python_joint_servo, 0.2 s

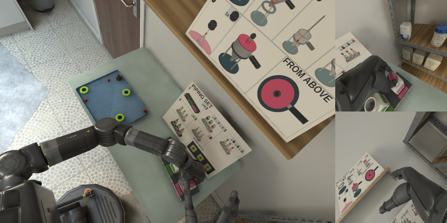R joints 69 -1 -2 121 11 -80 84, 531 -123 553, 63 77 11, 73 -63 26, 96, tips 15 -12 123, 21 106 124, 4 106 125, -13 107 122, -28 104 102. L joints 82 7 -59 67 65 -70 34, 603 -91 175, -18 -33 -93, -90 43 2, 8, tips 15 -31 124, 15 -63 125, 6 -45 63, -10 -43 56, -22 -42 51. Torso joints 239. Base. Camera 359 -83 1067, 30 34 -89, 88 -45 13
right.servo_j([1.203, -0.021, -0.040, 2.112, 0.197, -1.397, 1.472])
right.gripper.move(0.096)
right.move_thumb(0.015, -0.012, 0.123)
right.move_index(0.021, 0.106, 0.124)
right.move_middle(0.004, 0.106, 0.125)
right.move_ring(-0.013, 0.107, 0.122)
right.move_little(-0.028, 0.104, 0.102)
left.servo_j([1.439, 0.115, -1.023, 1.167, 1.143, -1.224, 0.595])
left.gripper.move(0.008)
left.move_thumb(0.015, -0.031, 0.124)
left.move_index(0.015, -0.063, 0.125)
left.move_middle(0.006, -0.045, 0.063)
left.move_ring(-0.010, -0.043, 0.056)
left.move_little(-0.022, -0.042, 0.051)
torso.move(0.239)
base.move(0.000, 0.000, 0.000)

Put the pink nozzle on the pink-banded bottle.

left.servo_j([1.429, 0.115, -1.024, 1.168, 1.143, -1.222, 0.596])
left.gripper.move(0.000)
left.move_thumb(0.016, -0.041, 0.121)
left.move_index(0.017, -0.054, 0.122)
